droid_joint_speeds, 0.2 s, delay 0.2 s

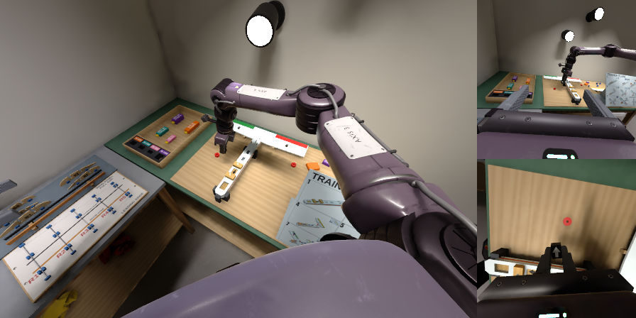R joints 91 20 -104 58 -72 9 -104, 626 -136 114, 7 9 -99, 81 -59 0, 19. L joints -32 66 44 93 -61 60 -136, 449 398 328, 48 -88 -7, -87 -48 11, 110. Torso joints 750. Base. Head -20 50. Camera 127 -24 656, 60 -22 -77, -35 -94 0

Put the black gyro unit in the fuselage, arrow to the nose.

[0.24, 0.15, -0.22, 0.48, 0.01, 0.17, -0.70, 0.91, 0.01, 0.00, 0.02, 0.00, -0.01, 0.00, 0.02, 0.00, -0.011, 0.000, 0.000, 0.00, 0.00, 0.00]
